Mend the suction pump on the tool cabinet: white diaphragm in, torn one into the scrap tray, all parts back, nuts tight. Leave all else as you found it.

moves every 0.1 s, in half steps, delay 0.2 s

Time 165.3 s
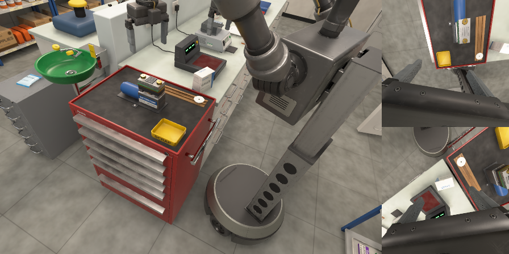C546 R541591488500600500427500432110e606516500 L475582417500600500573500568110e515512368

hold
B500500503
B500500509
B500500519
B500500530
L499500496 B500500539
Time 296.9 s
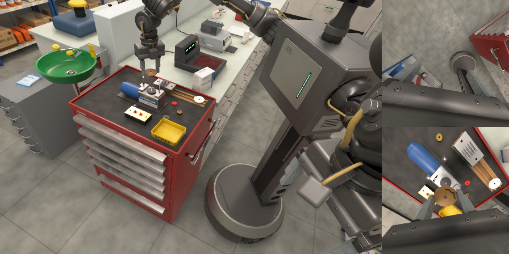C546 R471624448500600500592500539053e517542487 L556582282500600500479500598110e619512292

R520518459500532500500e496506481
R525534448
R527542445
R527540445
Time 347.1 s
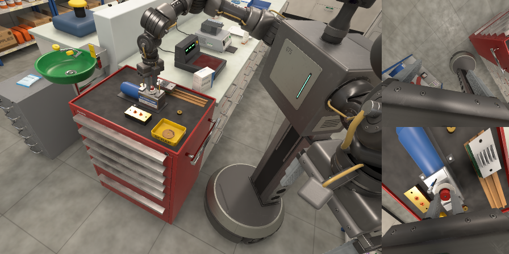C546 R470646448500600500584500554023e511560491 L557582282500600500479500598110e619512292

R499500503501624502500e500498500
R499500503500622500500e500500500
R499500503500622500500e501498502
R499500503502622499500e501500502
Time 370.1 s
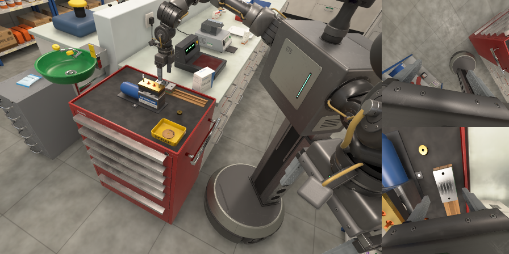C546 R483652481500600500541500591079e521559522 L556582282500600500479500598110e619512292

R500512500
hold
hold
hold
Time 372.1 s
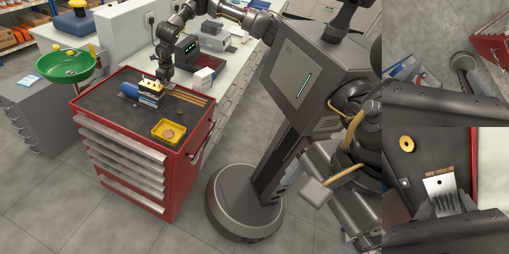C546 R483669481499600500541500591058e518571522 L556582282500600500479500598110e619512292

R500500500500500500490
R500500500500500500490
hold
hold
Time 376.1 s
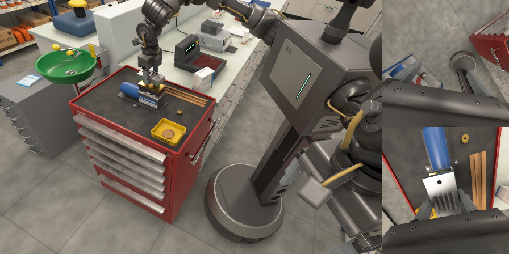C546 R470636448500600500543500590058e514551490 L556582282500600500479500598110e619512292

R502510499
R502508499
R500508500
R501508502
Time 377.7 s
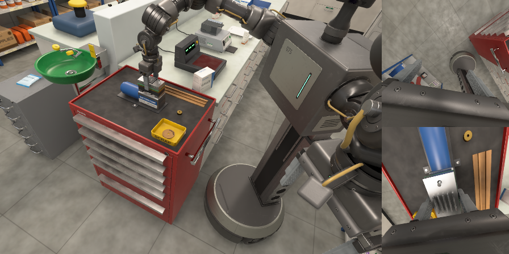C546 R470643448499600500544500590058e512555490 L556582282500600500479500598110e619512292

R500500500
R500496500
R500480500
R500460500
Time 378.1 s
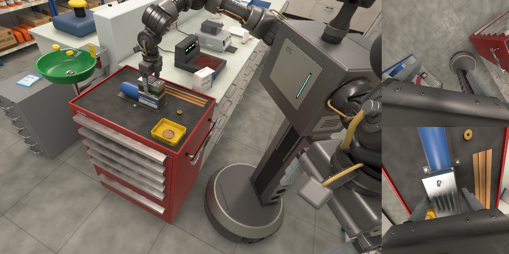C546 R471643448500600500544500590076e512555490 L556582282500600500479500598110e619512292

R499442503
R497434509
R486436529
R475448552500500500461
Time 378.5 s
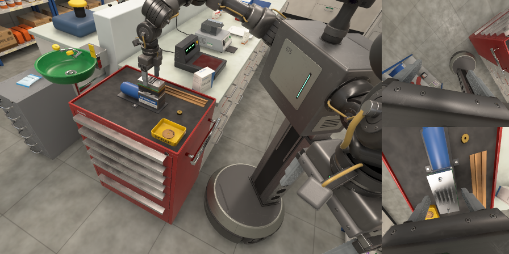C546 R470634449500600500544500590076e514551490 L556582282500600500479500598110e619512292

R463478577e508484519
R455506592500498500500
R451528597502486499500
R453540594500472500500
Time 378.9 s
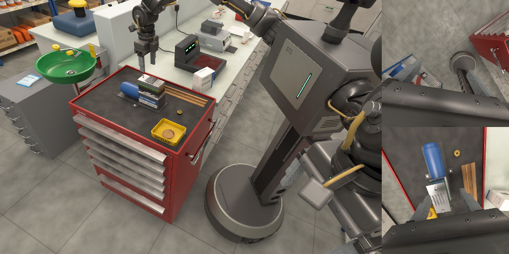C546 R463627463500600500543500590055e516546494 L557582282500600500479500598110e619512292

R459556582500454500500
R466572570501442502500e485552517
R479588546501438502500e480566514
R488594525501442502500e481576515
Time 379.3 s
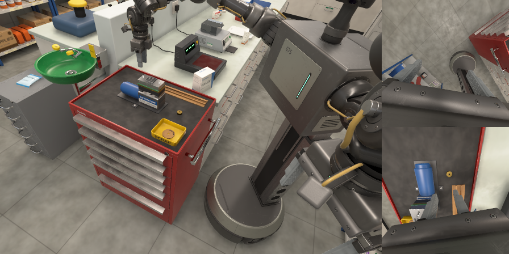C546 R455636479501600499521500598037e515551497 L556582282500600500479500598110e619512292

R494582509501450502500e487566514
R498566501500462500500e492550506
R501548497500476500500e495536503
R502538499500486500500e497524502
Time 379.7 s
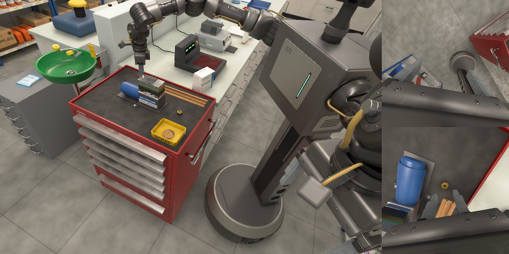C546 R453655484500600500479500598037e511568500 L556582282500600500479500598110e619512292

R500520500
R500508500
hold
hold
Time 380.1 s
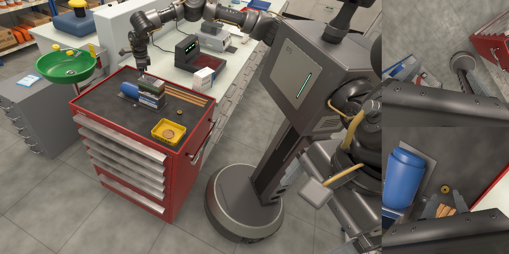C546 R453660483500600500473500596037e510571499 L556582282500600500479500598110e619512292

hold
R500512500
R500526500
R500534500e496530505
R500530500e496530505
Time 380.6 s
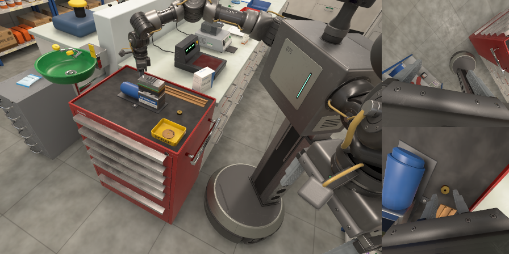C546 R453662483500600500473500596037e510571499 L556582282500600500479500598110e619512292

R500526500
R499520498
R502514499
hold
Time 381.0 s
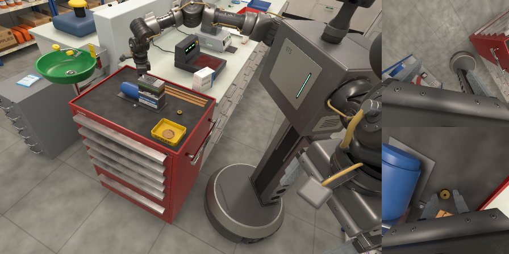C546 R453668483500600500473500596037e509578499 L556582282500600500479500598110e619512292

hold
R498500501498500501463
hold
hold
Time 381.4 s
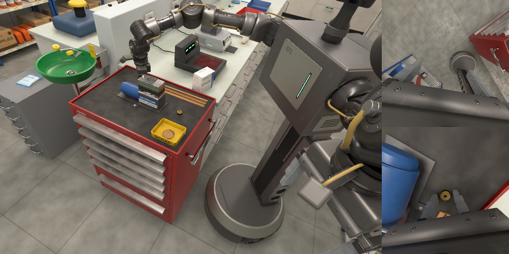C546 R453669483500600500473500596037e509578499 L556582282500600500479500598110e619512292

hold
hold
hold
R502488499500498500500
R502478499500496500500
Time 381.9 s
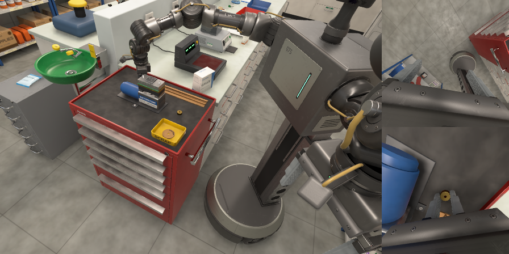C546 R453669483500600499473500596023e510578499 L556582282500600500479500598110e619512292

R500466500501488502500
R502460499502478499500
R502448496502464499500
R503442491500452500500
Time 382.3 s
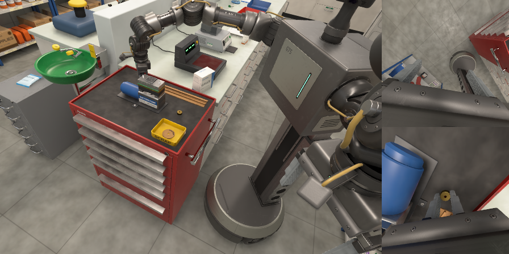C546 R453663483500600500465500594023e510574500 L556582282500600500479500598110e619512292

R504432485500440500500
R507426478500432500500
R510418466500424500500
R514416454500418500500e510442476
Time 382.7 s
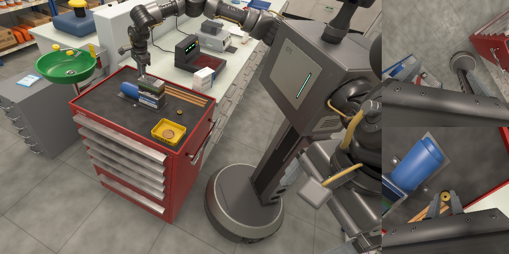C546 R454651481500600500435500576023e511566499 L556582282500600500479500598110e619512292

R517416440502410499500
R517422427502406499500
R520432423500410500500
R521446425499418498500
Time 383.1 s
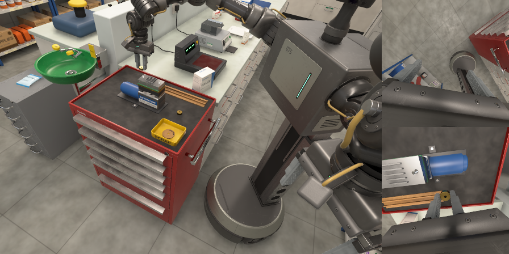C546 R457632468499600500401499517023e514550492 L556582282500600500479500598110e619512292

R518470439499436498500e508476463
R513494452500450500500e502494474
R508514473500468500500e496506488
R503524486500482500500e495512496
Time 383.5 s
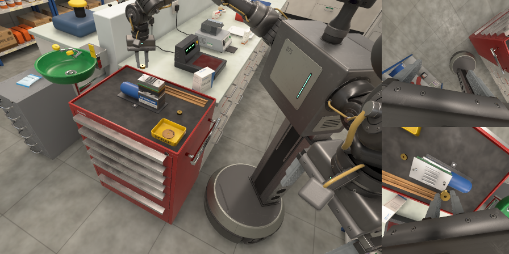C546 R461625455500600500405500468023e516544484 L557582282500600500479500598110e619512292

R501518494500492500500
hold
R500500500
hold
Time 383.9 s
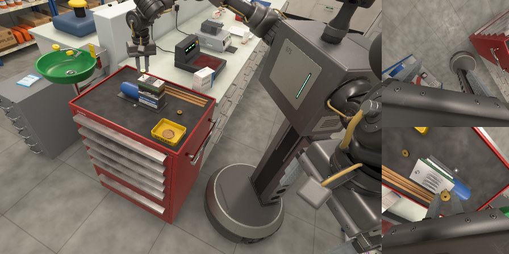C546 R461629453500600500408500460023e516545483 L556582282500600500479500598110e619512292

hold
R500504500
R500508500
R500510500
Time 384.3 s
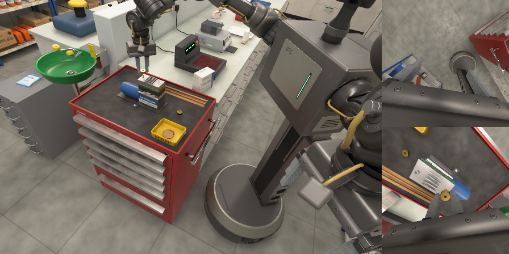C546 R461629453500600500408500460023e516545483 L556582282500600500479500598110e619512292

R500510500
R500510500
R500510500
R500508500
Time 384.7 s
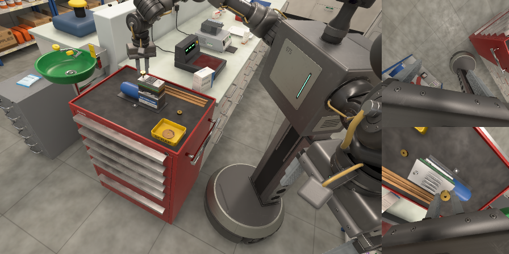C546 R461631453500600500408500460023e515547483 L556582282500600500479500598110e619512292

R501508502
R501508502
R500508500
R500506500
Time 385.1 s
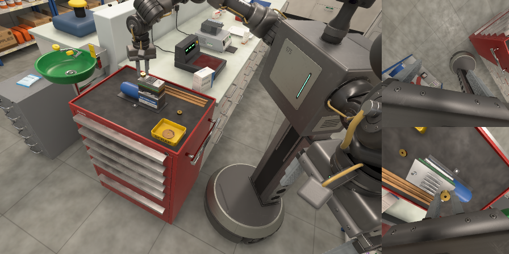C546 R461633453500600500408500460023e515548484 L556582282500600500479500598110e619512292

hold
hold
R500502500500546500500
R500502500500594500500
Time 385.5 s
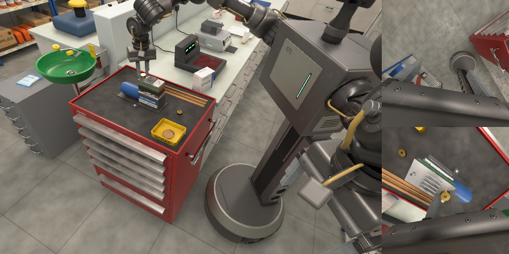C546 R461634453500600500408500460023e514548484 L556582282500600500479500598110e619512292

R500500500498620501500
R500500500498620501500
R500500500500620500500e496514505
R500500500500618500500e500500500
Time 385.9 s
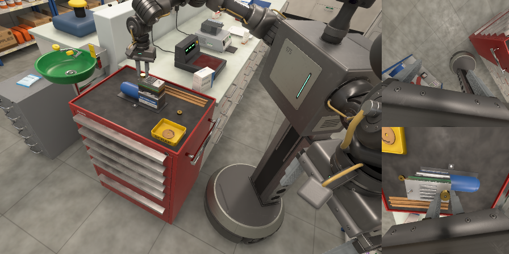C546 R461634453500600500406500533023e513553485 L556582282500600500479500598110e619512292

R500500500500620500500e502496499
R501500502500620500500e501500502
R499500503500620500500e500500500
R499500503500620500500e501498502
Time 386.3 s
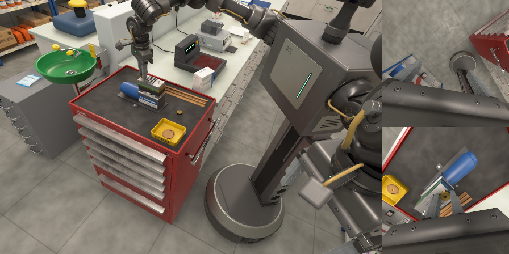C546 R461634453500600500453500588023e513553485 L556582282500600500479500598110e619512292

R499500503500618500500
R499500503500620500500e499502503
R499500503500620500500e501496502
R499500503500620500500e501498502
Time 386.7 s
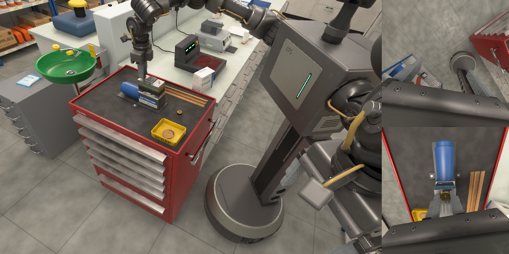C546 R461634453500600500536500593023e513553485 L556582282500600500479500598110e619512292

R499500503500622500500e501500502
R499500503500622500500e501498502
R501500502500622500500e501498502
R502500503500620500500e500496500
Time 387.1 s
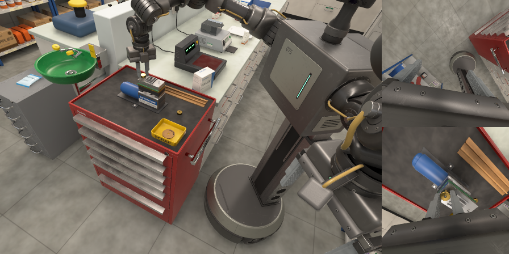C546 R461634453500600500594500534023e513553485 L556582282500600500479500598110e619512292

R502500503500620500500e499500503
R502500503500618500500e500496500
R502500503500620500500e500498500
R502498503500620500500e500498500
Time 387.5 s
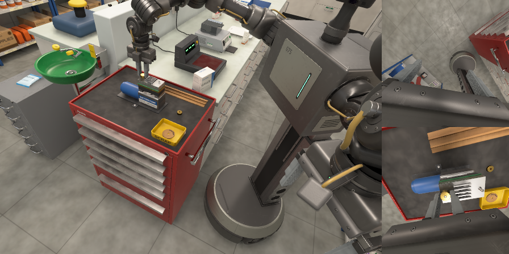C546 R461634453500600500582500442023e513553486 L556582282500600500479500598110e619512292

R502498503500620500500e498502501
R501500502500614500510
R501498502500574500500
R501498502500530500500
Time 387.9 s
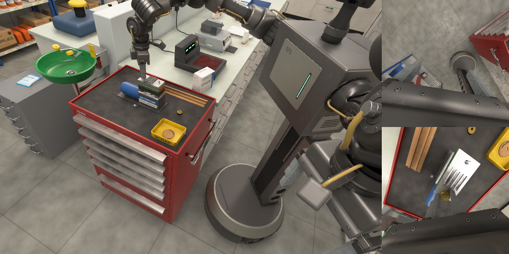C546 R461634453500600500521500402023e513553486 L556582282500600500479500598110e619512292

hold
R502500499500492500500e502490496
R502500499500450500500
R500500500500406500500
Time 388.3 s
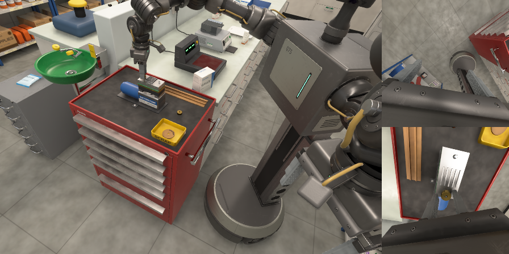C546 R461634453500600500498500400033e512554486 L556582282500600500479500598110e619512292

R500500500500384500500
R500500500500380500500
R500500500500378500500
R500500500500380500500e502494496
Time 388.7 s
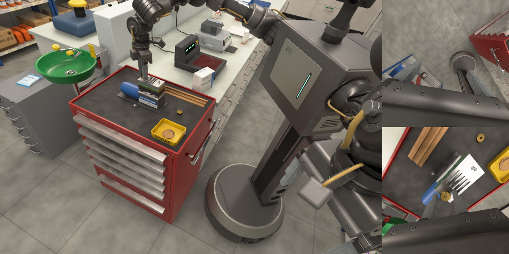C546 R461634453500600500568500427033e514550485 L556582282500600500479500598110e619512292

R501498502501378502500e498502501
R501500502501378502500e498502501
R499500503500378500500e500500500
R500500500500378500500e499498496
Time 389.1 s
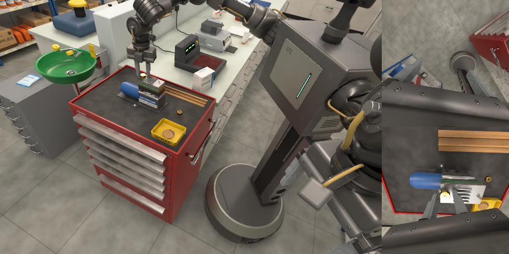C546 R461634453500600500600500494033e514549485 L556582282500600500479500598110e619512292

R500500500500378500500e500500500
R500498500500378500500e498504501
R500500500500378500500
R500500500500378500500e500500500
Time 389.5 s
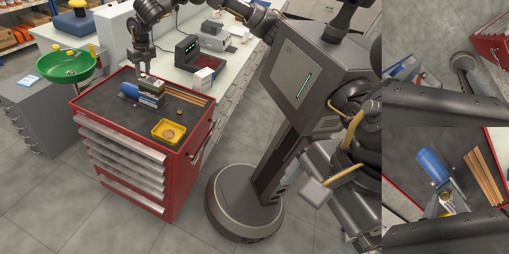C546 R461634453500600500561500580033e514549484 L556582282500600500479500598110e619512292

R500498500500378500500e501500502
R500500500500378500500e500502500
R500500500501378502500e499502503
R500500500500378500500
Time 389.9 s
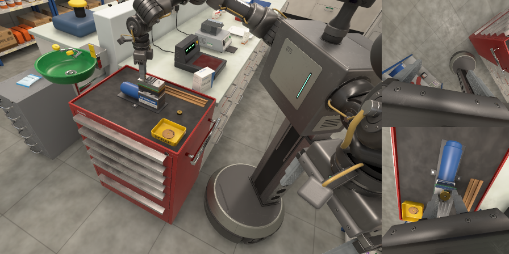C546 R461634453500600500478500598033e514549484 L556582282500600500479500598110e619512292

R501500502500376500500e501498502
R501498502500378500500e499502503
R500500500500378500500e499504503
R498500501500378500500e498504501
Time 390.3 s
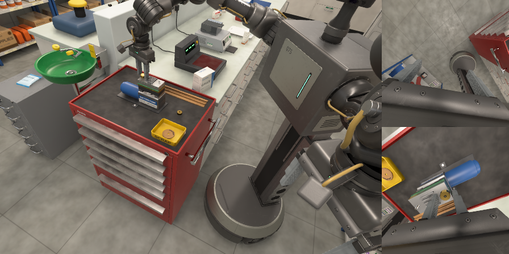C546 R461634453500600500417500555033e514549484 L556582282500600500479500598110e619512292

R500500500500378500500
R500500500500386500466
R502498499500426500500
R503500501500470500500
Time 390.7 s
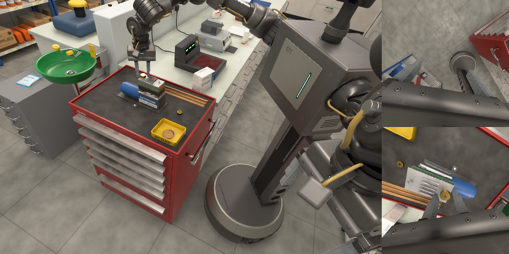C546 R461634453500600500407500463029e515548484 L556582282500600500479500598110e619512292

hold
R503500501500508500500
R503500501500550500500
R503500501500594500500
